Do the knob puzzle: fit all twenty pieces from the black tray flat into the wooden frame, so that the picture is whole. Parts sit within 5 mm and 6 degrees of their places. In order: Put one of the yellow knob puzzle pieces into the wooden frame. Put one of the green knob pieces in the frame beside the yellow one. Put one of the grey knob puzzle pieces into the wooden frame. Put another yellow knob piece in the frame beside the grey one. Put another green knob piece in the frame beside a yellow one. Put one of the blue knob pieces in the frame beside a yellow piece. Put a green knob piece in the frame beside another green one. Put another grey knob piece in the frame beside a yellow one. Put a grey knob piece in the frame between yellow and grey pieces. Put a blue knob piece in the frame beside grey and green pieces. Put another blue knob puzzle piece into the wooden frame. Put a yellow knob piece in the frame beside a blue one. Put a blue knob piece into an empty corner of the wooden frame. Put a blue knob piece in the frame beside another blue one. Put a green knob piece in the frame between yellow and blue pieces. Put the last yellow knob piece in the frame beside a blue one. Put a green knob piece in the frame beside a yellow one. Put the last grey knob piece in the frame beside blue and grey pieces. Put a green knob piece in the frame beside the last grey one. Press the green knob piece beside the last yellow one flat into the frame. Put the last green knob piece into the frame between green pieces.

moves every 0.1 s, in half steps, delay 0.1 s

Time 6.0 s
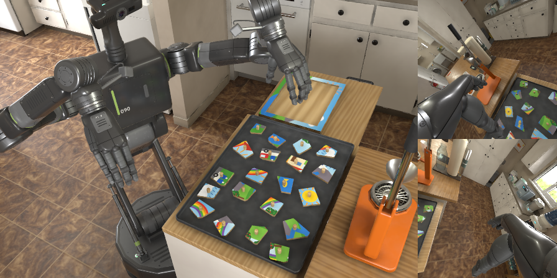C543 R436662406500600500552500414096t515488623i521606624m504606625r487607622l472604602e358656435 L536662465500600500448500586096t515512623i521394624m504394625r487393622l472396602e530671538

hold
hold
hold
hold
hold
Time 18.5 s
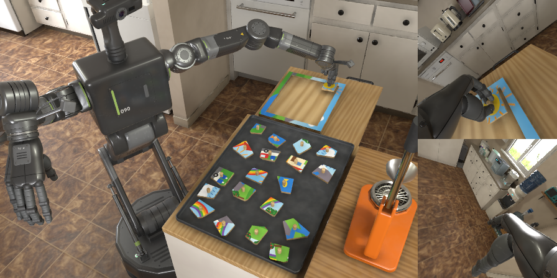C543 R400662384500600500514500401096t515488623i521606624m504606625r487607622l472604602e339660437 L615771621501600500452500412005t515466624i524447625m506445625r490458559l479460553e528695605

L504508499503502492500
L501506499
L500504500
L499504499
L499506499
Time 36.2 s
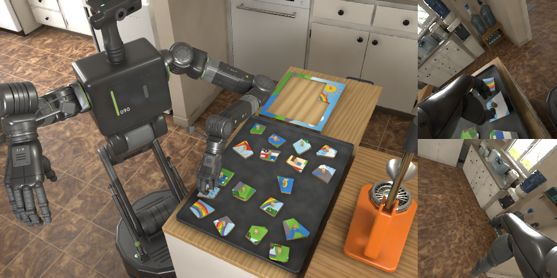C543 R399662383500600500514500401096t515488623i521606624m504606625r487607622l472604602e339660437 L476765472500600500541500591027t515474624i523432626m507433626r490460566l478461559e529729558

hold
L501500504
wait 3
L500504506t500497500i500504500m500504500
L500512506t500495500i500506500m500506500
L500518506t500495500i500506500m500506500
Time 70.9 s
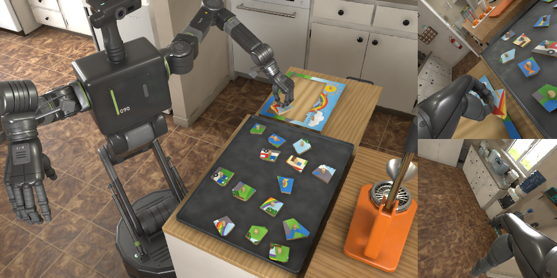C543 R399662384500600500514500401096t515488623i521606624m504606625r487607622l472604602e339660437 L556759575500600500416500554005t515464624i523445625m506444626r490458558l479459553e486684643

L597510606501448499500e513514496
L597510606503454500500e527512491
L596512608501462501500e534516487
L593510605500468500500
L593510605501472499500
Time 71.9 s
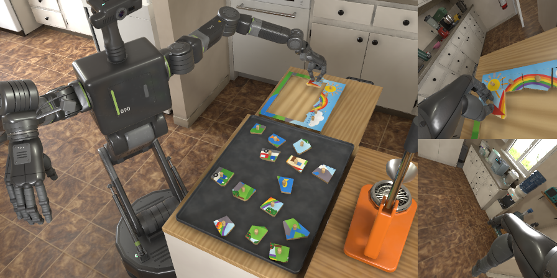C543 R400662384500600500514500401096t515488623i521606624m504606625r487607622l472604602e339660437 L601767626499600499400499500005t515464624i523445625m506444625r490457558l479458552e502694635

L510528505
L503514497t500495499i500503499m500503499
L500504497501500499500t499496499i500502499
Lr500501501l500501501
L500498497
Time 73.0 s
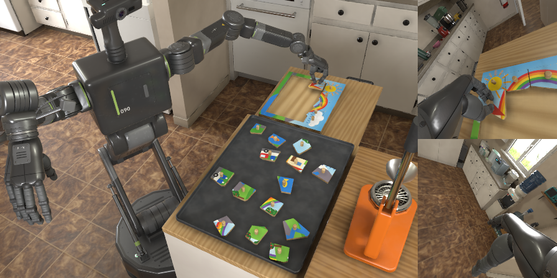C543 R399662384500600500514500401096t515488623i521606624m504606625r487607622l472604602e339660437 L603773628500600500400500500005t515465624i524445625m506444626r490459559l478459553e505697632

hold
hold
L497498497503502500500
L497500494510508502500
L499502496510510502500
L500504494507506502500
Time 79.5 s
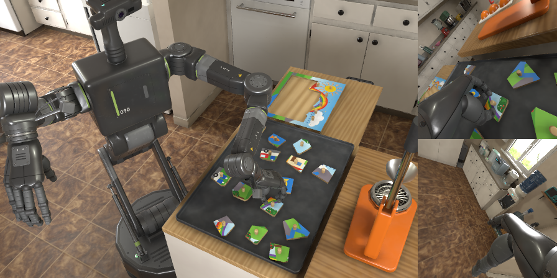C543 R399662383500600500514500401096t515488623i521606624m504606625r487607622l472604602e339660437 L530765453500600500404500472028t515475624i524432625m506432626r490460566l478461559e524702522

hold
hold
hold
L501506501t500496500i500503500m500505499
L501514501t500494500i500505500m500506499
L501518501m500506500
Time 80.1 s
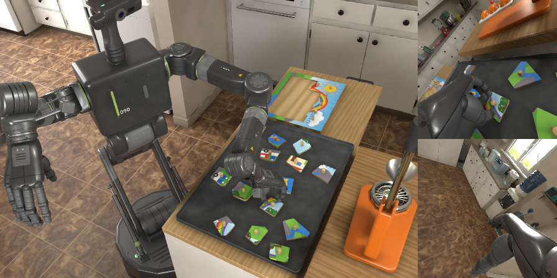C543 R399662383500600500514500401096t515488623i521606624m504606625r487607622l472604602e339660437 L530765454500600500404500472026t515474624i524433625m506433626r490460566l478461559e525702522

L500518503t500495500i500505500m500505500
L499514501t500495500i500505500m500505500
L499508501t500495500i500505500m500505500
Lt500495500i500505500m500505500
Lt500495500i500505500m500505500
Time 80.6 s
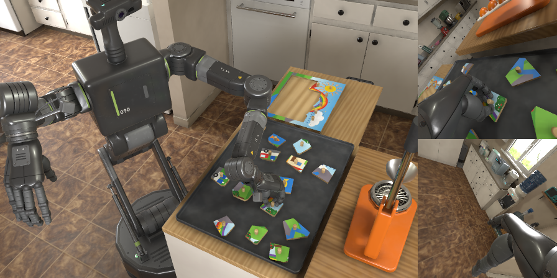C543 R399662383500600500514500401096t515488623i521606624m504606625r487607622l472604602e339660437 L530769454500600500404500472009t515465625i524441625m506442625r490460566l478461559e524704522

Lt500499500i499501500m500501500
L501496501t501494498i499502499m500502498r500500499
L501488501t501492497i499503499m500503498r500500497l501500497
L501474504i499504498
L504454513499502499500t501492497i499505498m499505498r500500497
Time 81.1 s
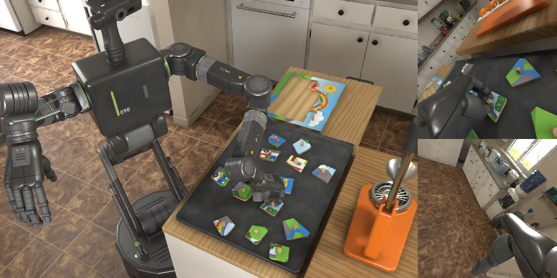C543 R399662383500600500514500401096t515488623i521606624m504606625r487607622l472604602e339660437 L530768454500600500404500472005t515463624i524442626m507444625r490460564l479461557e524704522

L510442529499506499500t501492498r500500497l501499498e523466530
L524452560500514500500l500499498e539466565
L535472590501520501500t500494499i499504499m500502499r500500497l500499498e548476598
L546488616501526501500r500499498e551484633
L551496630500530500500t500493498i499505499e543486654
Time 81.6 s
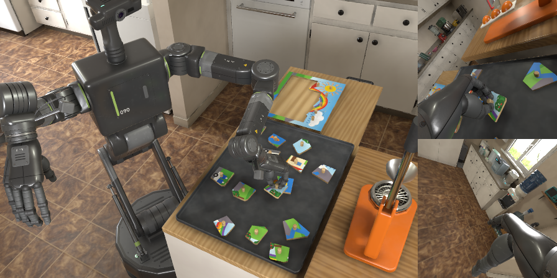C543 R399662383500600500514500401096t515488623i521606624m504606625r487607622l472604602e339660437 L536758467500600500402500482004t515463625i524443626m506445625r490460560l479460554e532697534

L555498638500532500500m500503499l500499499e530488666
L554498636500532500500t501492497r499499499e512492673
L554498636501532501500i499505498e493492674
L552498635500532500500r500499499l500500499
L552498635500532500500r500499499
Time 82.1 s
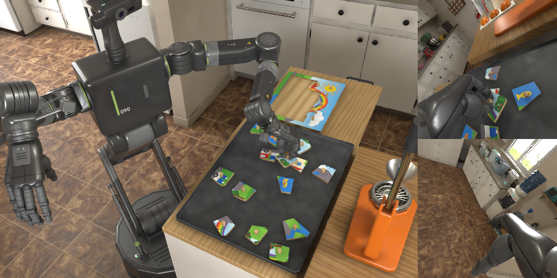C543 R400662383500600500514500401096t515488623i521606624m504606625r487607622l472604602e339660437 L550758501500600500401500510004t515463624i524443626m506445625r490458558l478459553e538695576

L552498637500532500500
L551496636500532500500
L552498637500532500500e412498637
L554498636500532500500
L551500633500532500500
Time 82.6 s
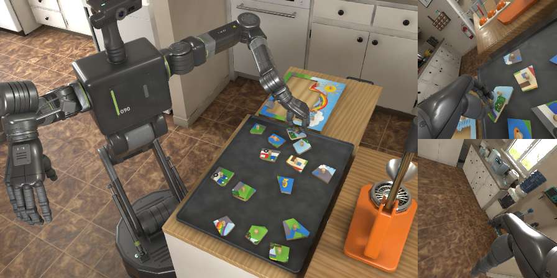C543 R399662384500600500514500401096t515488623i521606624m504606625r487607622l472604602e339660437 L563758535500600500407500538004t515463624i524443626m506445625r490457558l478459552e522693616

L552500635500532500500
L554504633500532500500e436482552
L553506629500532500500e452492537
L549510622501532499500e464508526
L549510622500530497500e477526516
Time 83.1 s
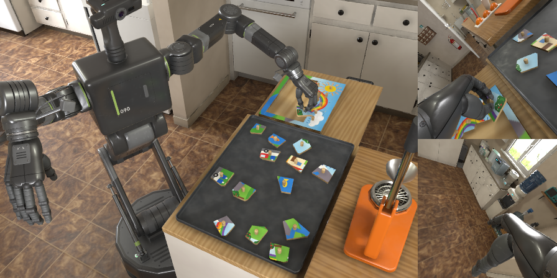C543 R399661384500600500514500401096t515488623i521606624m504606625r487607622l472604602e339659437 L578760571500600500423500563004t515463624i524443626m506445625r490457558l478459552e502691634

L549514625499532499500e486544508
L550512626500532500500e504552496
L551514627500534500500
L547518617501530499500
L539524600501526499500
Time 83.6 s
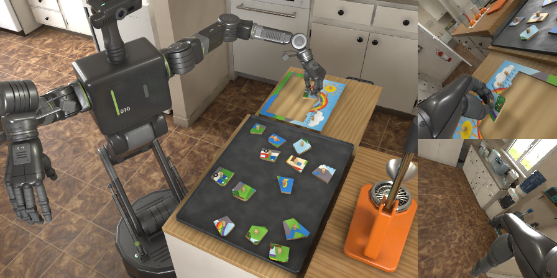C543 R399662384500600500514500401096t515488623i521606624m504606625r487607622l472604602e339660437 L590764600499600499440501580004t515463624i524443626m506445625r490457558l478459552e502700634

L528532570501518499500
L516534537501510499500
L505530514t500494498
L500518503t500495499m500502499
Lr500501501l501500501
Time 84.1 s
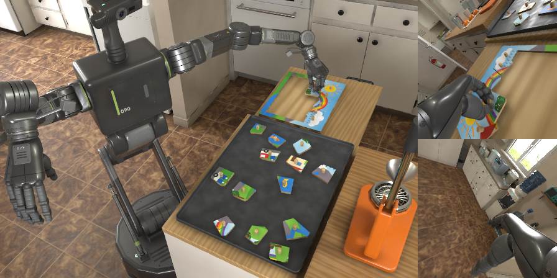C543 R400662384500600500514500401096t515488623i521606624m504606625r487607622l472604602e339660437 L595772613500600499449501586004t515463624i524443626m506445625r490457558l478459552e512706625

L499500501
hold
L499498499
hold
L499498499
L500500500500496500500
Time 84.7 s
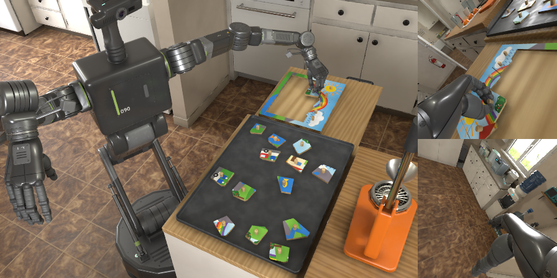C543 R399662384500600500514500401096t515488623i521606624m504606625r487607622l472604602e339660437 L595773613500600500449500586004t514463625i524443625m506445625r490458559l479459553e512706625

L500502500500494500500
L499506499
L499510499
L501508499
L503506500
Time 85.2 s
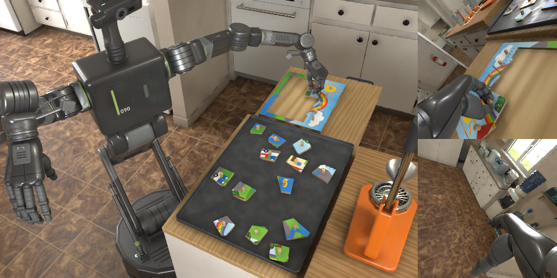C543 R399662384500600500514500401096t515488623i521606624m504606625r487607622l472604602e339660437 L596775613500600499447501585004t514463625i524443625m506445625r490458559l479459553e512707624

L503504500
L501502499
L500500497
hold
hold
hold
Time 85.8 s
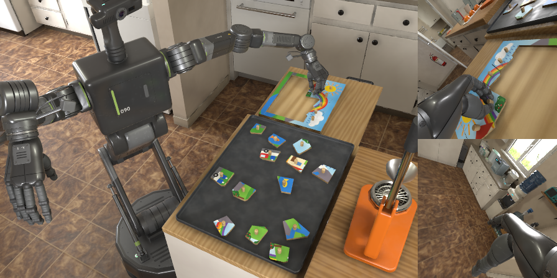C543 R399662384500600500514500401096t515488623i521606624m504606625r487607622l472604602e339660437 L596776614500600499447500585004t514463625i524443625m506445625r490458559l479459553e513708623

hold
hold
L497496494
L496496493
hold
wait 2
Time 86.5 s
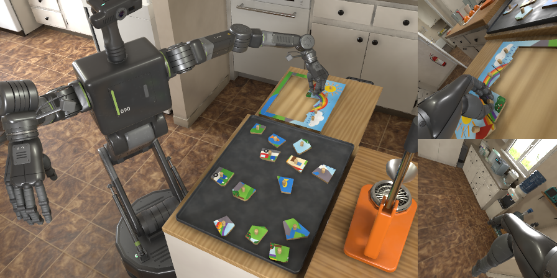C543 R399662384500600500514500401096t515488623i521606624m504606625r487607622l472604602e339660437 L596776613500600499447501585004t514463625i524443625m506445625r490458559l479459553e513708624

L499500499t500496499i499503499m500501500
L499500499500498500500t500499500i500501500m500501500
Lt500501500i500499500m500499500
Lt500501500i500498500m500498500
Lt500502500i500498500m500497500
L499496499t500503500i500497500m500497500
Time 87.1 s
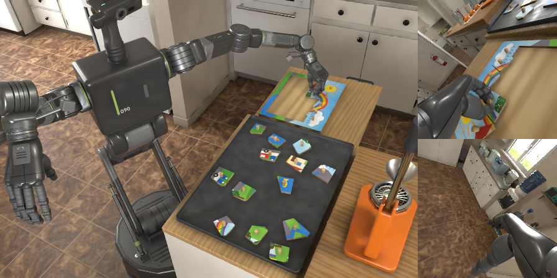C543 R399662384500600500514500401096t515488623i521606624m504606625r487607622l472604602e339660437 L596776613500600499446501584007t514465625i524442626m506444626r490458559l479459553e513708624

L499486499t501507500i500493500m500492500r500500502l500500502
L499472496t501508500i500492500m500490500r500501504
L498456486r500501505
L494446470i499497500r500501504l500500502
L491452437501502499500
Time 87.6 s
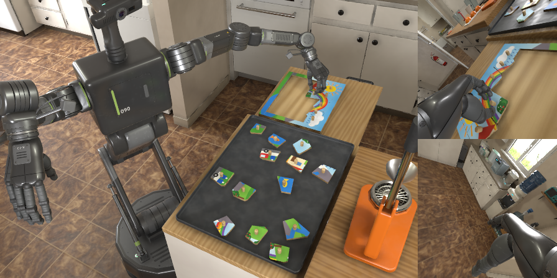C543 R400662384500600500514500401096t515488623i521606624m504606625r487607622l472604602e339660437 L596772612500600499446501584025t515473625i524433626m506433626r490459563l478459555e512706625

L487462405r500500502l500500502
L484474375500504500500
L483480362
L483484357500504500500l500501501
L482484358500504500500
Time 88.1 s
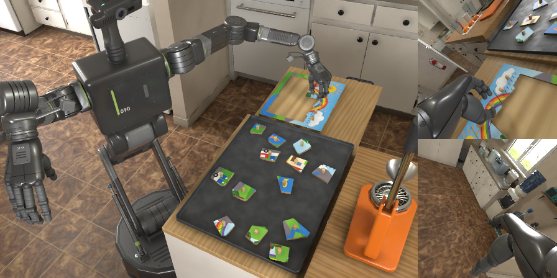C543 R399662384500600500514500401096t515488623i521606624m504606625r487607622l472604602e339660437 L592763585500600500448500585027t515474625i523432626m506432626r490460566l478459557e510699628

L482484361500504500500
L482484361l501500501
L482486358500504500500
L482488358l500501501
L480492356499504499500l500501501
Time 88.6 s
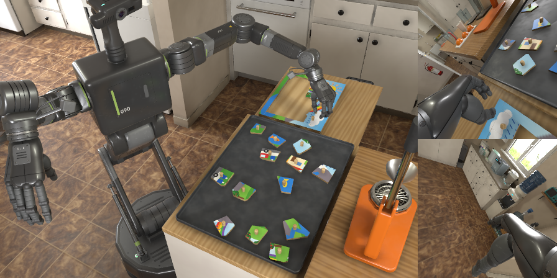C543 R399662384500600500514500401096t515488623i521606624m504606625r487607622l472604602e339660437 L588760553500600501450500587027t515474625i523432626m506432626r490460566l479460559e518696620

L482496361
L482498361500504500500
L482496361500504500500
L482496361
L481498366499502499500e537492405
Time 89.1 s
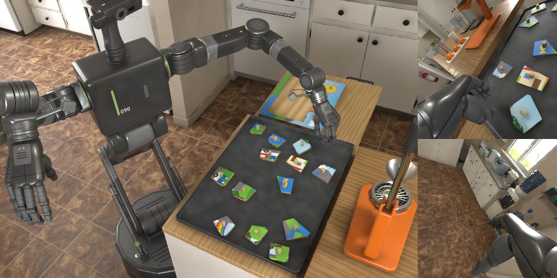C543 R400662384500600500514500401096t515488623i521606624m504606625r487607622l472604602e339660437 L584759517500600500454500589027t515474625i523432626m506432626r490460566l478461560e531694601

L482502379499504499500e530490406
L486506403
L489516439
L495522469
L498520489
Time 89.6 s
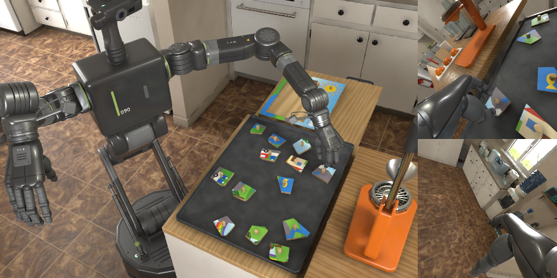C543 R400662383500600500514500401096t515488623i521606624m504606625r487607622l472604602e339660437 L580762489500600500455500589027t515474625i523432626m506432626r490460566l478461560e537693579

L499512499
hold
L499500501
hold
hold
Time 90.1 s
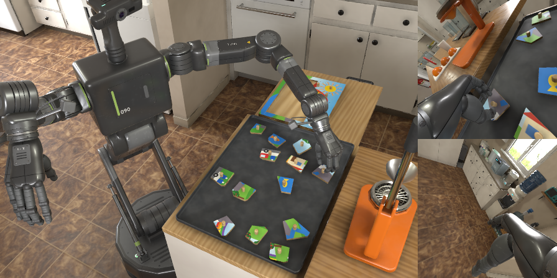C543 R400662383500600500514500401096t515488623i521606624m504606625r487607622l472604602e339660437 L580765488500600500455500589027t515474625i523432626m506432626r490460566l478461560e537693578

hold
hold
L497498503
L496498504
L497496506
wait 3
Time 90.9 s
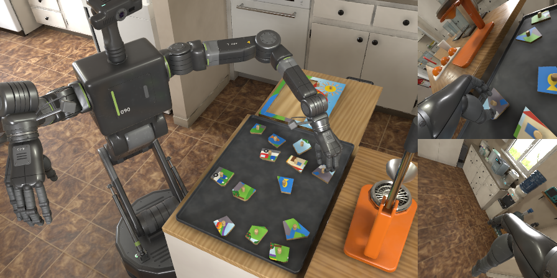C543 R400662383500600500514500401096t515488623i521606624m504606625r487607622l472604602e339660437 L580765489500600500455500589027t515474625i523432626m506432626r490460566l478461560e537693578

L497504500t500493500i500506500m500506500
L496512498
L494518500t500493500i500506500m500506500
L497518500t500494500i500506500m500506500
L499512501t500494500i500506500m500506500
L499506501t500494499i500506499m500506499
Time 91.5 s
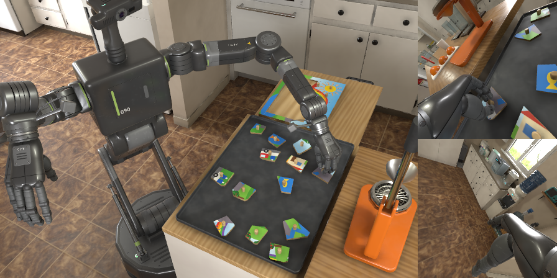C543 R400662383500600500514500401096t515488623i521606624m504606625r487607622l472604602e339660437 L580769489500600500455500589009t515465625i523441626m506441626r490460566l478461560e538695577

Lt500498499i500507499m500501499
Lt500496499i500502500m500502499
Lt501491497i499502499m500504498r500500499l500500499
L499496501t501492498i499501499r500500497l501500497
L499486501
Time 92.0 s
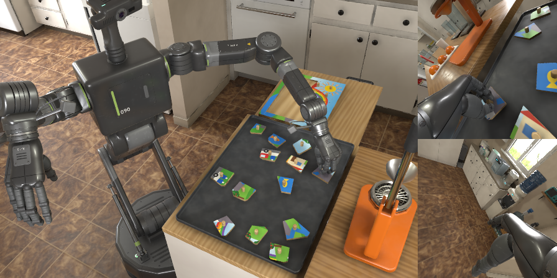C543 R400662383500600500514500401096t515488623i521606624m504606625r487607622l472604602e339660437 L580769489500600500455500589005t515463625i524445626m506442626r490460566l478461559e538695577

L497474503500502500500i500503499r500500497l501500497
L495456510500506500500t500494498r500500497
L495446524500510500500
L494450552500524500500i499503499r500499498l500499499
L489468582501538501500
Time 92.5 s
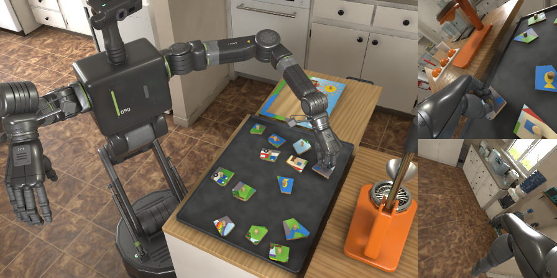C543 R400662383500600500514500401096t515488623i521606624m504606625r487607622l472604602e339660437 L579762491501600500458500591004t515463625i524444626m506442626r490460561l479461555e537693581

L487484611500552503500
L483492628499562501500t500493498l500499499
L485496635499566501500t500492498r500499498
L484498638500568500500i499504498m500505498l500499498
L484498638500568500500
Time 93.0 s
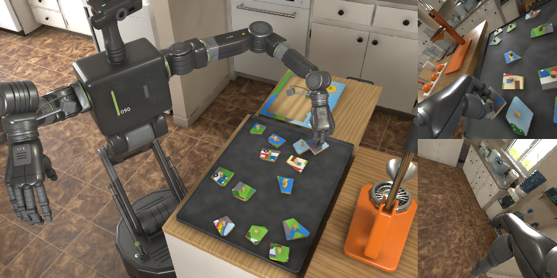C543 R400662384500600500514500401096t515488623i521606624m504606625r487607622l472604602e339660437 L577758518500600500502500600004t515463625i524444626m506442626r490459560l479459554e531694599

L484498638501568501500r499499499
L485500635501566501500i499503499
L485504635501566501500
L483516637501566501500
L485526630501562501500
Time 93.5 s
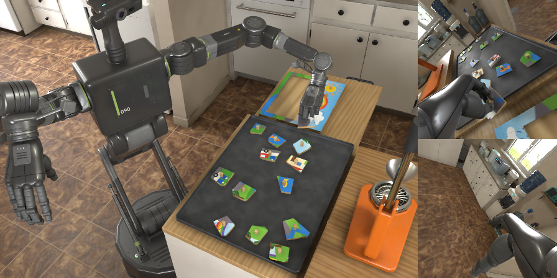C543 R400662384500600500514500401096t515488623i521606624m504606625r487607622l472604602e339660437 L573759555501600499561500580004t515463625i524444625m506442626r490458558l478459553e526693609

L485538613501554501500
L489544587501544501500
L493544554503528500500
L496538523503514500500
L498526507
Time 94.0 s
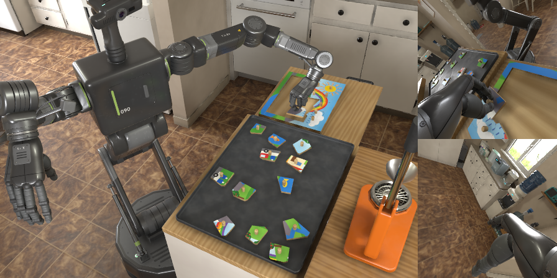C543 R400662384500600500514500401096t515488623i521606624m504606625r487607622l472604602e339660437 L571768577500600499585500553004t515463625i524444625m506442626r490458558l478459553e526694609

L499514501
hold
hold
hold
hold
L499498499
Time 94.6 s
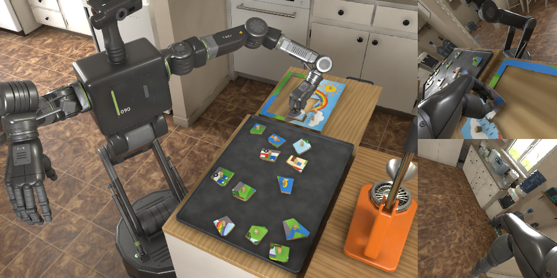C543 R400662384500600500514500401096t515488623i521606624m504606625r487607622l472604602e339660437 L571772578500600500586500551004t515463625i524444625m506442626r490458558l478459553e527694607

L499498496
hold
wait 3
L500500503497504500500
L503502506494508497500
L504504507493510496500
